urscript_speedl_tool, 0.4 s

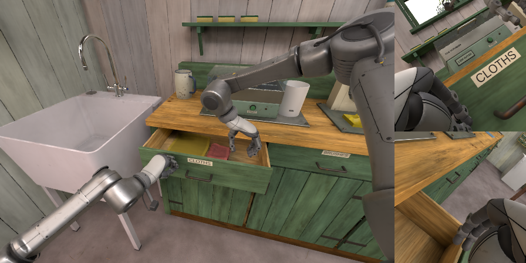R 166 388 486, 0 100 0, 99 0 -16, 40, tips 14 22 134, 25 78 136, 7 79 135, -11 79 131. L -95 489 492, 35 70 62, -34 71 -61, 0, tips 17 -43 134, 25 -55 135, 6 -51 134, -11 -51 129. Camera 1254, 0 54 84, 100 0 0

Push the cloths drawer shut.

speedl(in_tool([-0.001, 0.000, 0.000, 0.00, 0.00, 0.00]), a=5) # right
rq_move(156) # right
set_thumb([0.000, 0.000, 0.000]) # right
set_index([0.000, 0.000, 0.000]) # right
set_middle([0.000, 0.000, 0.000]) # right
set_ring([0.000, 0.000, 0.000]) # right
speedl(in_tool([-0.058, -0.148, 0.151, 0.00, 0.00, 0.00]), a=5) # left
rq_move(255) # left
set_thumb([0.000, 0.000, 0.000]) # left
set_index([0.000, 0.000, 0.000]) # left
set_middle([0.000, 0.000, 0.000]) # left
set_ring([0.000, 0.000, 0.000]) # left
